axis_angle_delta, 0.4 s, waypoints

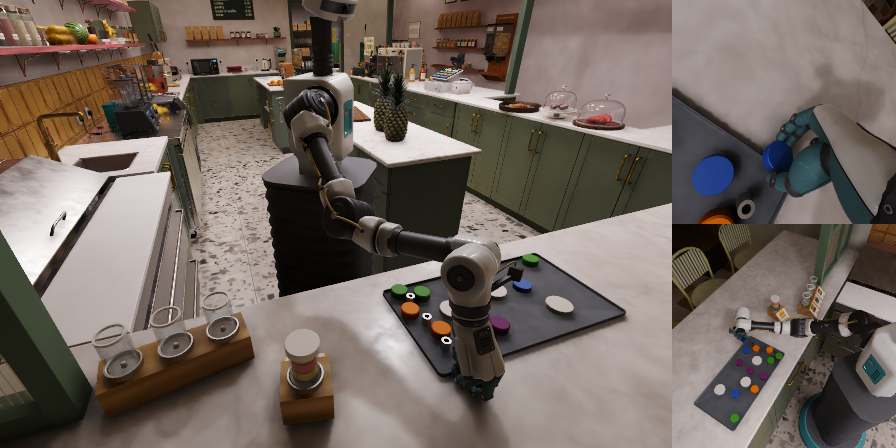R 485 -572 25, -23 28 -93, 61 -70 -36, 39, tips 15 19 125, 24 73 126, 6 74 125, -10 40 66, -21 39 59. Base. Camera 407 -1049 580, -30 82 -48, 94 33 -2

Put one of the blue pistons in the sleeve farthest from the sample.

position: 0.1 -0.1 0.0; gripper: 2.2; thumb: 0.1 1.9 -0.4; index: -0.1 -1.0 -0.2; middle: 0.0 -0.8 -0.2; ring: 0.0 0.0 -0.3; little: 0.1 0.0 -0.3
base: 0.0 0.0 0.0
